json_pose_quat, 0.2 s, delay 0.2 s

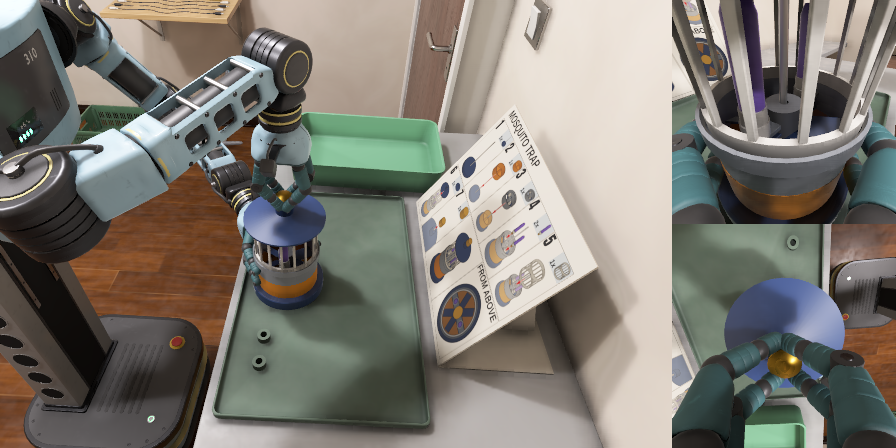R 541 -97 218, 0 0 -100, -100 7 0, 0, tips 19 -7 130, 19 3 129, -19 11 131, -19 -7 130. L 535 -90 61, 58 -79 -20, -80 -60 0, 106, tips 19 61 131, 19 -61 131, -19 -60 132, -19 59 132. Base. Camera 629 -642 673, -1 73 -68, 100 4 4
{"right": {"position": [0.541, -0.097, 0.218], "rotation": [0.000, -0.681, 0.732, 0.002], "gripper": 0.000, "thumb": [0.019, -0.007, 0.130], "index": [0.019, 0.003, 0.129], "middle": [-0.019, 0.011, 0.131], "ring": [-0.019, -0.007, 0.130]}, "left": {"position": [0.535, -0.090, 0.061], "rotation": [0.284, 0.693, -0.348, 0.564], "gripper": 0.106, "thumb": [0.019, 0.061, 0.131], "index": [0.019, -0.061, 0.131], "middle": [-0.019, -0.060, 0.132], "ring": [-0.019, 0.059, 0.132]}, "base": [0.000, 0.000, 0.000]}

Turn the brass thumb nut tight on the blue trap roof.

{"right": {"position": [0.541, -0.095, 0.219], "rotation": [0.000, -0.856, 0.517, 0.000], "gripper": 0.040, "thumb": [0.019, -0.030, 0.131], "index": [0.019, 0.030, 0.131], "middle": [-0.019, 0.030, 0.131], "ring": [-0.019, -0.030, 0.131]}, "left": {"position": [0.534, -0.090, 0.059], "rotation": [0.281, 0.695, -0.346, 0.564], "gripper": 0.091, "thumb": [0.019, 0.047, 0.134], "index": [0.018, -0.035, 0.135], "middle": [-0.020, -0.026, 0.135], "ring": [-0.020, 0.026, 0.135]}}
